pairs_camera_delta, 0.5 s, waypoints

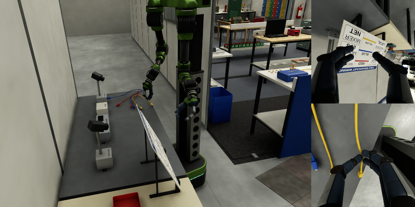R -66 -47 2121, 3 91 42, 82 -26 50, 0, tips 0 -9 146, 12 5 147, -12 6 148. L 157 79 1396, -51 80 -32, 76 25 -60, 44, tips 0 31 145, 12 -30 146, -12 -30 147. Base. Camera 899, -3 -91 -42

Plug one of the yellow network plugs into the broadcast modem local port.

R: position x=-30 y=+6 z=-9 rotation rx=+0.4 ry=+13.6 rz=+6.2 thumb thumb_x=+0 thumb_y=+16 thumb_z=-7 index index_x=+0 index_y=-12 index_z=-6 middle middle_x=+0 middle_y=-12 middle_z=-6 | L: position x=+0 y=+0 z=+0 rotation rx=+0.0 ry=+0.0 rz=+0.1 grip=+1 thumb thumb_x=+0 thumb_y=+0 thumb_z=+0 index index_x=+0 index_y=+0 index_z=+0 middle middle_x=+0 middle_y=+0 middle_z=+0 | base forward=+0 left=+0 turn_left=+0.0
